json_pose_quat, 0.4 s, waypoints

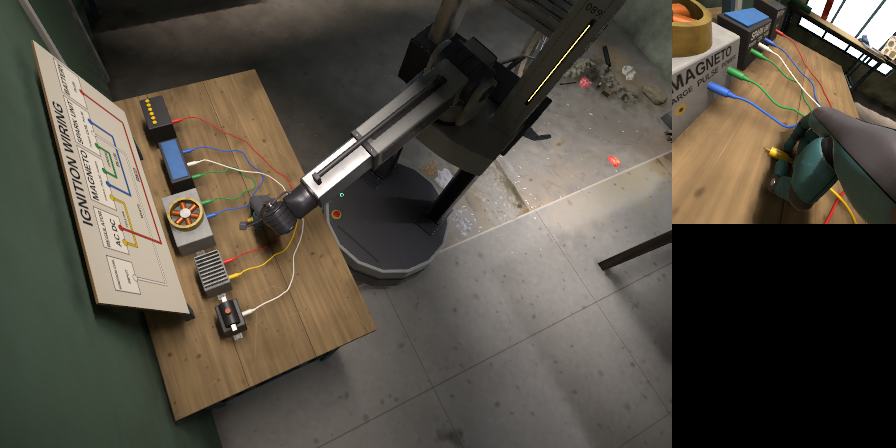R 644 -214 834, 21 -5 -98, -54 -84 -7, 2, tips 17 33 104, 18 63 104, 6 36 87, -8 31 78, -18 32 70. Base. Camera 977 204 2019, -38 -18 -91, -66 74 14
{"arm": {"position": [0.644, -0.214, 0.834], "rotation": [0.004, -0.953, 0.283, -0.109], "gripper": 0.002, "thumb": [0.017, 0.033, 0.104], "index": [0.018, 0.063, 0.104], "middle": [0.006, 0.036, 0.087], "ring": [-0.008, 0.031, 0.078], "little": [-0.018, 0.032, 0.070]}, "base": [0.000, 0.000, 0.000]}

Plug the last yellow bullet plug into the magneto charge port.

{"arm": {"position": [0.643, -0.219, 0.818], "rotation": [0.005, -0.955, 0.276, -0.110], "ring": [-0.008, 0.031, 0.077], "little": [-0.018, 0.033, 0.070]}}
